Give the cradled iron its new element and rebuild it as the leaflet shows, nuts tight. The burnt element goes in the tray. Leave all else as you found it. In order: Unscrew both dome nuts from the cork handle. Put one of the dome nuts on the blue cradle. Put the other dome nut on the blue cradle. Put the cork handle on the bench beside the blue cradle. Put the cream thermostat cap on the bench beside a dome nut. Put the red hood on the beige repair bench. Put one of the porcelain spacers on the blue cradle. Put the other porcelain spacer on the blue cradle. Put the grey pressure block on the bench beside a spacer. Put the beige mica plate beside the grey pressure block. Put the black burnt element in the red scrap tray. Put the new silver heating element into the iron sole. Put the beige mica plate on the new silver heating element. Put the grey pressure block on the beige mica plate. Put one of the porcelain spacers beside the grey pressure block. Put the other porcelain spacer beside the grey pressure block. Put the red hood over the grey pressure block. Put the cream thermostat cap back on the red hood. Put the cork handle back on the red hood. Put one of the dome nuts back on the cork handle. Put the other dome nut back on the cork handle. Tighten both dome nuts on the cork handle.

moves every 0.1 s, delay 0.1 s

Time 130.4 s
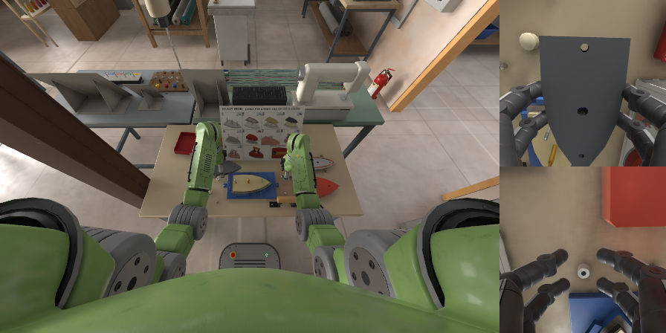C560 R550700352500600500501500400030t519477647i518523647m482523646r482477646e550638274 L461683352501600500498500600076t518546647i518454647m482456647r482544647e454634276 E500560

R500499498 L458524514501501500500
L467535511
L477538508
L489531503
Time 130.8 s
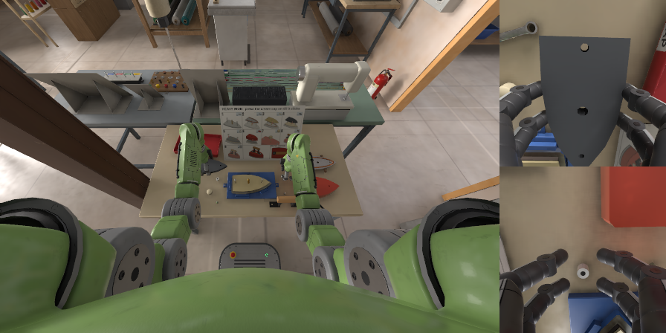C560 R550699351501600500501500400030t519477647i518523647m482523646r482477646e550638274 L443694359501600500499500600076t518546647i518454647m482456647r482544647e449634282 E500560

L497519500
L502507499
L503503498t500475496i500540491m500538491r500462491
L502499498t500491500i500514499m500513499r500486499
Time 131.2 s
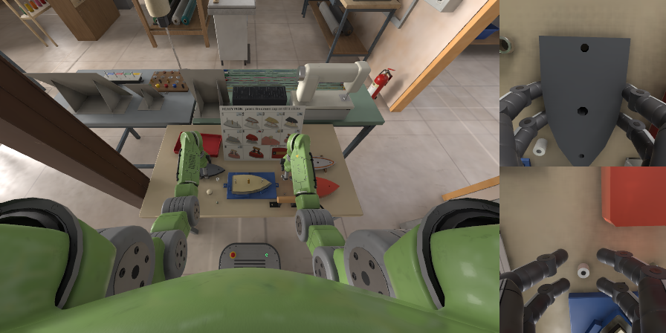C560 R550700351501600500501500400030t519477647i518523647m482523646r482477646e550638273 L440706360501600500499500600076t518546647i518454647m482456647r482544647e448636283 E500560

Lt500501500i500500501m500499500r500501500
Lt500501500i500499500r500501500
Lt500501500i500498500m500498500r500501500
Lt500502500i500498500m500498500r500501500
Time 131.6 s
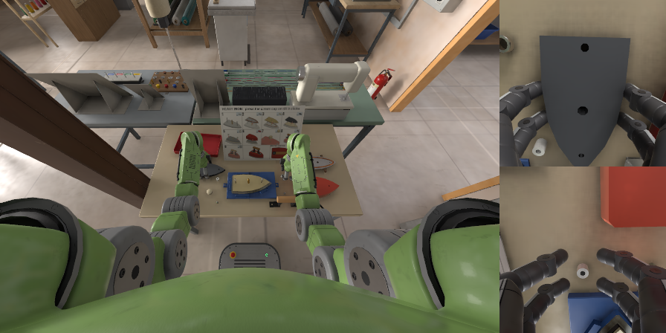C560 R550700352501600500501500400030t519477647i518523647m482523646r482477646e550638274 L440706361500600500499500600081t518549647i518452647m482454647r482546647e447636284 E500560

Lt500505500i500495500m500494500r500506500
Lt500506500i500494500m500493500r500509500
Lt500503500i500496500r500507500
Lr500503500
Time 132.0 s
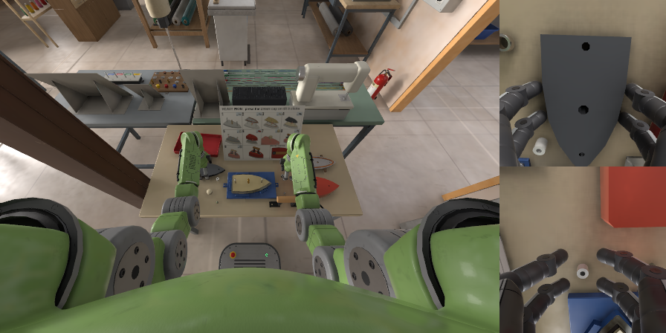C560 R549700352501600500501500400030t519477647i518523647m482523646r482477646e550638275 L440706361501600501499499600090t518553647i518447647m482449647r482551647e447636284 E500560

hold
Li500500499r500500499
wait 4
L501499499
hold
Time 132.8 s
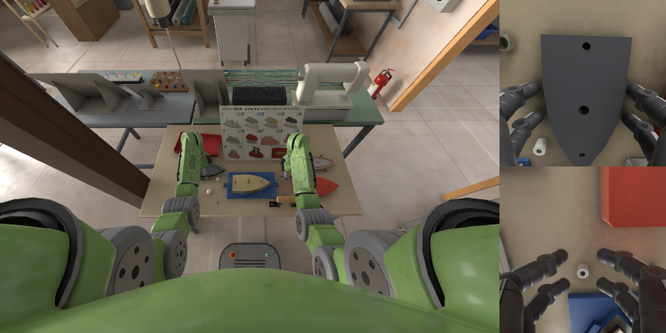C560 R550700352501600500501500400030t519477647i518523647m482523646r482477646e550638275 L440706361501600501499499600092t518554647i518446646m482447647r482554646e447636283 E500560

hold
hold
L508482496t500506499i500494500m500494499r500505500
L517466492t500506499r500506500
L528465488t500505500
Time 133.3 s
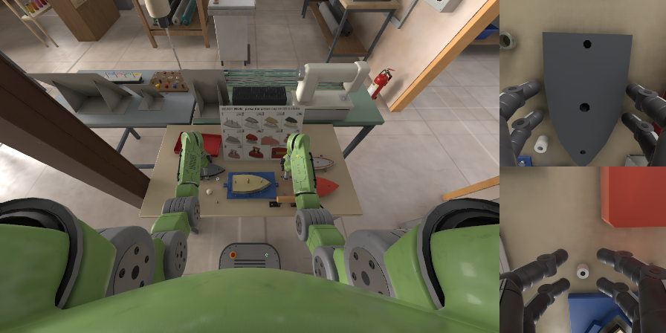C560 R550700352501600500501500400030t519477647i518523647m482523646r482477646e550638274 L442703360501600501499499600094t518555647i518445646m482445647r482555646e448636282 E500560

L537473485m500497500
L541478484
L542479484499500500500
L542479484
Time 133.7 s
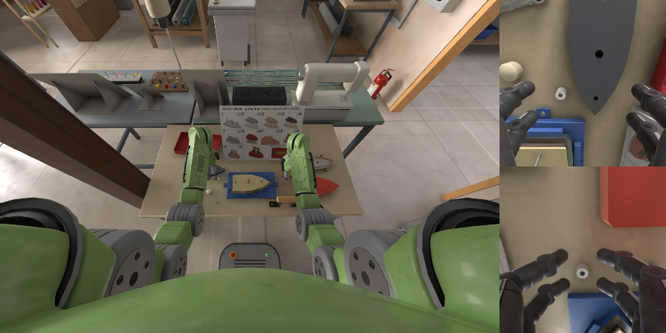C560 R549699352501600500501500400030t519477647i518523647m482523646r482477646e550638275 L456691355500600501499499600104t518560647i518440646m482440646r482560646e452636277 E500560

L542481483
L543486482499500500500
L545491482
L546496482
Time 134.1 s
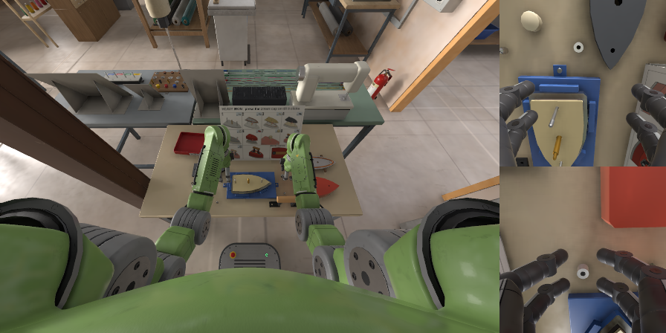C560 R549700352501600500501500400030t519477647i518523647m482523646r482477646e550638275 L474683348500600501499499600104t518560647i518440646m482440646r482560646e457635273 E500560

L545499482
L541501483
L535501486
L521500491
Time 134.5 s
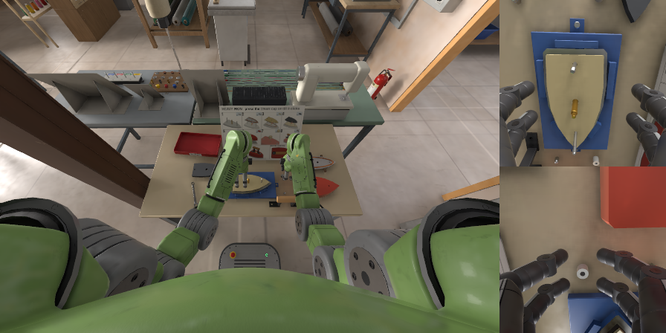C560 R549700352500600500501500400030t519477647i518523647m482523646r482477646e549638275 L492683341499600501499499600104t518560647i518440646m482440646r482560646e462635271 E500560

hold
hold
hold
hold
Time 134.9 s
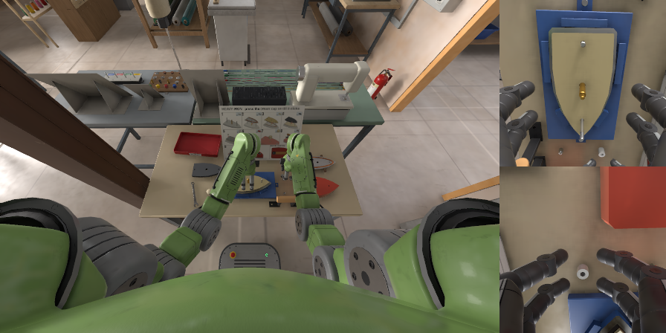C560 R549700352500600500501500400030t519477647i518523647m482523646r482477646e549638275 L498683339500600500499500600104t518560647i518440646m482440646r482560646e464636271 E500560

hold
hold
hold
L499514499500499500500
L498528499
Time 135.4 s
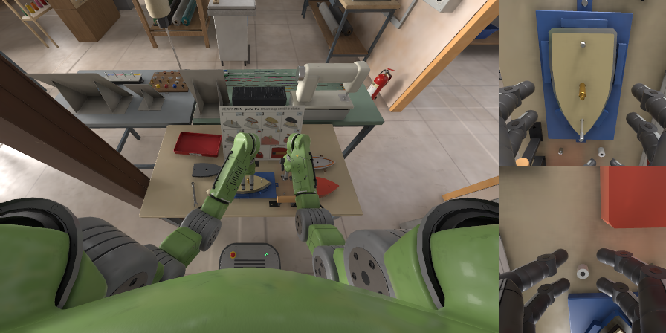C560 R549700352500600500501500400030t519477647i518523647m482523646r482477646e549638275 L498683339500600500499500600104t518560647i518440646m482440646r482560646e464636271 E500560

L498533499500499500500
L499530499
L500522499
L500513499
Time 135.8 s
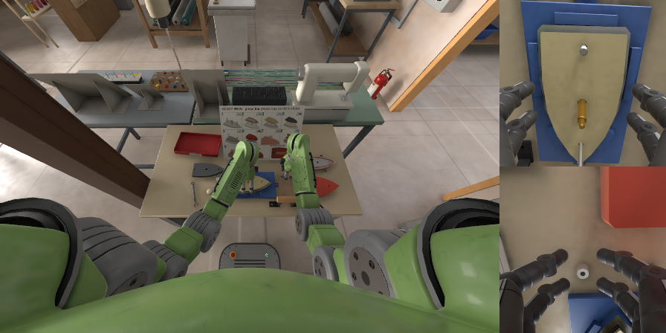C560 R549700352500600500501500400030t519477647i518523647m482523646r482477646e550638275 L497697339499600499498501600104t518560647i518440646m482440646r482560646e463639270 E500560

L500505499
hold
hold
Lt500495500i500503500m500503500r500497500
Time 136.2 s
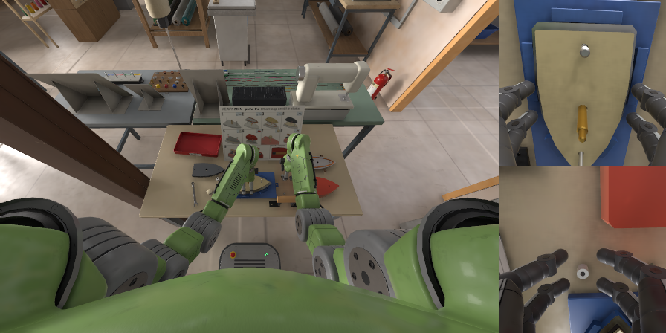C560 R549700352500600500501500400030t519477647i518523647m482523646r482477646e549638275 L497699339500600500498500600104t518560647i518440646m482440646r482560646e463640270 E500560

Lt500493500i500506500m500509500r500494500
Lm500506500
Lt500498500i500506500m500506500r500494500
Li500505500m500504500r500494500
Lt500499500i500501500m500504500
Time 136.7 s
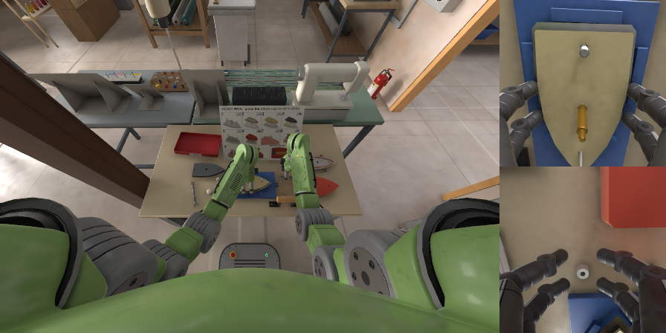C560 R549700352500600500501500400030t519477647i518523647m482523646r482477646e549638275 L498699339500600500498500600092t518554647i518446646m482447646r482554646e463640270 E500560

Lt500496501i500510501m500510501r500490501
Lt500481500i500532498m500530498r500470498
Lt500467497i500550490m500548490r500452490
L499496499t500467496m500547489r500452489
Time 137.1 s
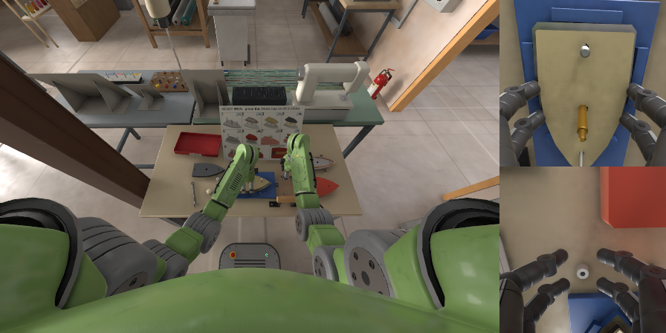C560 R549700352500600500501500400030t519477647i518523647m482523646r482477646e549638275 L498699339500600500498500600088t518553647i518448647m482451647r482550647e463640270 E500560

L499491500t500473497i500542492m500540492r500458492
L499481500t500478498i500535495m500533495r500465495
L499473499t500484500i500527498m500525498r500473498
L499469499t500490500i500520499m500518499r500481499
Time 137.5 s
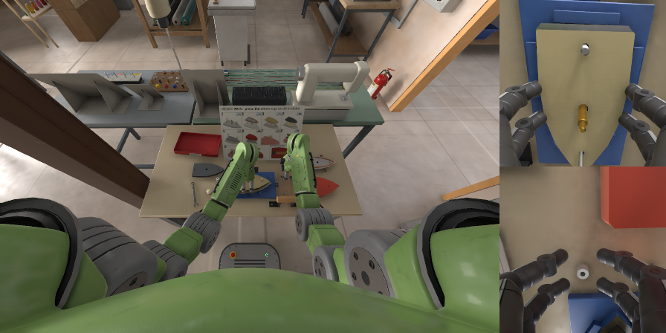C560 R549700352500600500501500400030t519477647i518523647m482523646r482477646e549638275 L497695339500600500498500600087t518552647i518449647m482452647r482549647e463639270 E500560

L500470499t500493501i500514500m500512500r500486500
L500481499t500495500i500510500m500509500r500489500
Lt500496500i500508500m500507500r500491500
Lt500494500i500510500m500508500r500489500
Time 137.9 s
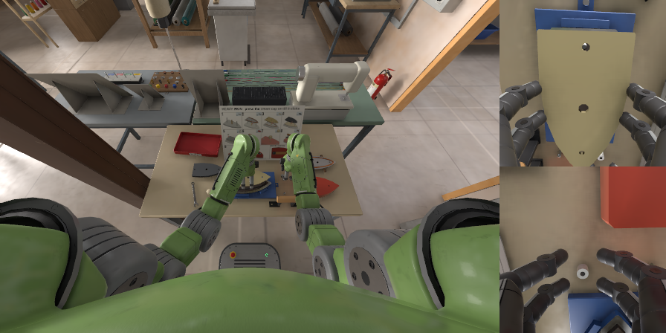C560 R549700352500600500501500400030t519477647i518523647m482523646r482477646e549638275 L498685339500600501498499600089t518554647i518449647m482451647r482551647e464636271 E500560

Lt500491501i500514500m500512500r500485500
L496498500t500489500i500518499m500516499r500481499
L481494506t500488500i500519499m500517499r500480499
L464492513m500518499
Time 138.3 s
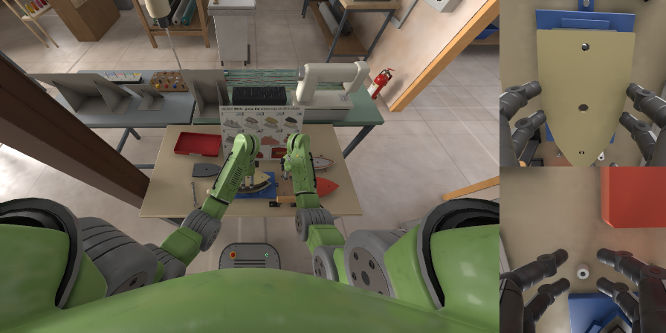C560 R549700352500600500501500400030t519477647i518523647m482523646r482477646e549638275 L497684339500600500498500600088t518553647i518449647m482451647r482550647e463636271 E500560

L453494517t500489500m500516499r500481499
L449499518t500491501i500517500r500482500
L447501518500501500500i500516500m500514500r500483500
L448502518i500515500m500513500r500484500
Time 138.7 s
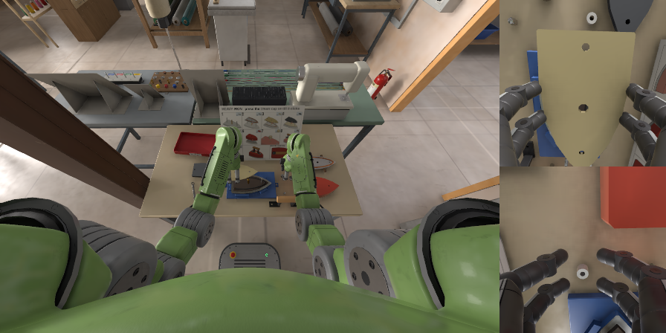C560 R549699352500600500501500400030t519477647i518523647m482523646r482477646e550638275 L479683346500600500498500600088t518553647i518449647m482451647r482550647e459635273 E500560

L449502518t500491500i500514500
L450504518i500515500m500514500
L451511518t500490500i500516500r500483500
L455520516
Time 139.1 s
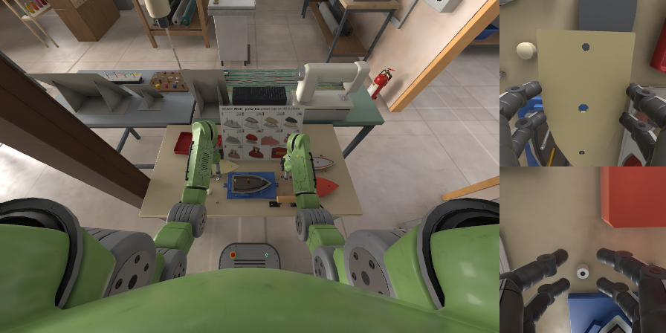C560 R549699352500600500501500400030t519477647i518523647m482523646r482477646e550638275 L457684354501600499499501600088t518553647i518449647m482451647r482551647e453634278 E500560

L463532513
L473539509
L485533505
L496522501
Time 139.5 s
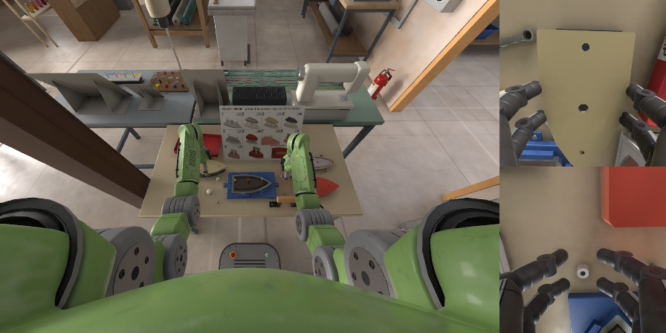C560 R550699352501600500501500400030t519477647i518523647m482523646r482477646e550638274 L441697360501600499499501600088t518553647i518449647m482451647r482550647e448634284 E500560

L501511499
L502505498t500493500i500512500m500511500r500488500
L501500499t500498500i500504500m500504500r500496500
Lt500501500i500499500m500499500r500501500
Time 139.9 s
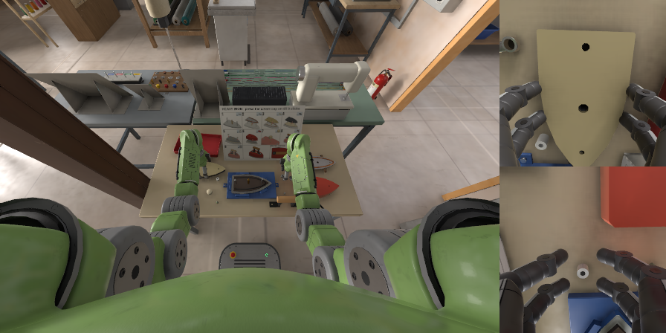C560 R549699352501600500501500400030t519477647i518523647m482523646r482477646e550638274 L440704361500600500499500600088t518553647i518449647m482451647r482550647e447635284 E500560

Lt500501500i500499500r500501500
Lt500502500i500498500m500498500r500502500
Lt500502500i500498500m500498500r500502500
Lt500505500i500494500m500493500r500505500
Lt500504500i500495500m500493500r500505500
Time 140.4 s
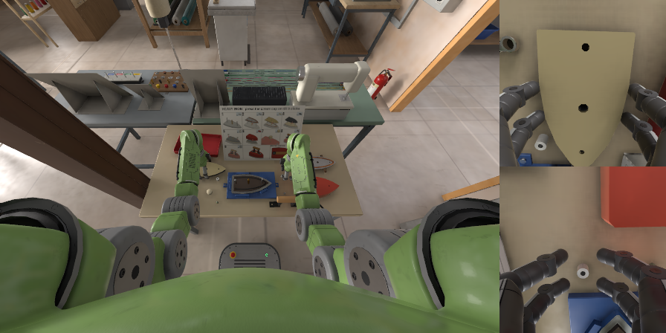C560 R550699352501600500501500400030t519477647i518523647m482523646r482477646e550638274 L440704361500600500499500600094t518556647i518446647m482449647r482553647e447635284 E500560

Lt500502500
Li500499500
Lt500499500
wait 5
L501499499
hold
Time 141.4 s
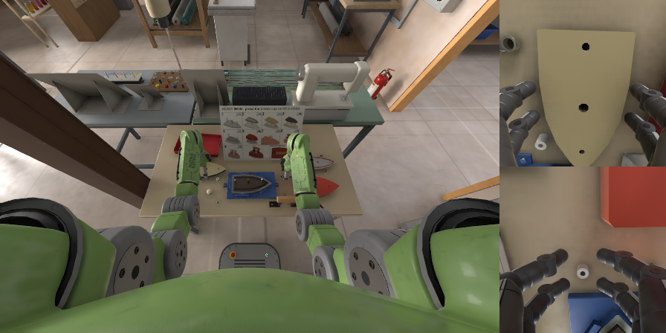C560 R550699352501600500501500400030t519477647i518523647m482523646r482477646e550638275 L440704361500600500499500600101t518559647i518442647m482442647r482558647e447635284 E500560

hold
hold
L511483494t500499500i500502500m500501500r500499500
L524468489t500492500i500511501m500511501r500489501
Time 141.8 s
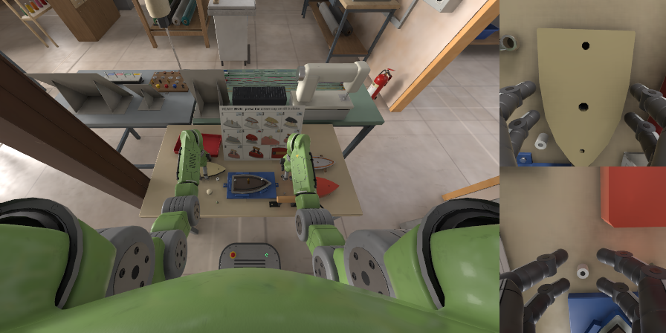C560 R550700352501600500501500400030t519477647i518523647m482523646r482477646e550638274 L440703360500600500499500600101t518559647i518442647m482442647r482558647e447635284 E500560

L535468484t500498500i500502500m500501500r500498500
L542475481t500494500i500508500m500508500r500492500
L545478481t500502499i500496499m500496499r500504499
L545478481m500497499
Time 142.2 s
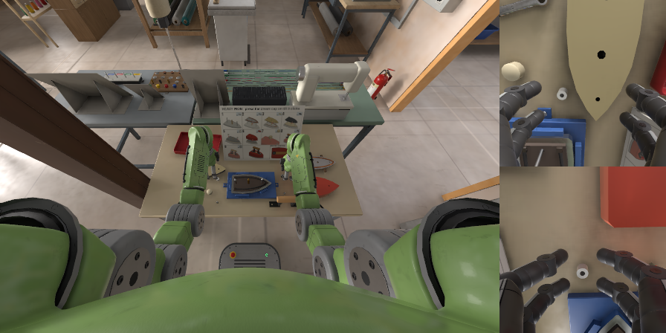C560 R549699352501600500501500400030t519477647i518523647m482523646r482477646e550638275 L456690354500600501499499600088t518553647i518449647m482448647r482551647e452636278 E500560

L545481481499501499500t500503500
L546484480i500498500
L547490480
L548497479
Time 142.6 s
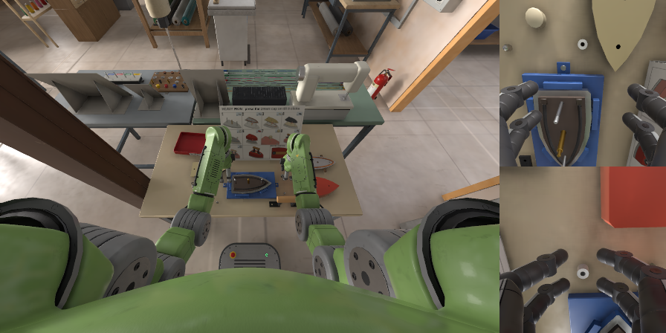C560 R549700352501600500501500400030t519477647i518523647m482523646r482477646e550638275 L475683346500600500499500600096t518556647i518444646m482444646r482556646e457635273 E500560

L545505480
L539513483
L524525490
L508535496
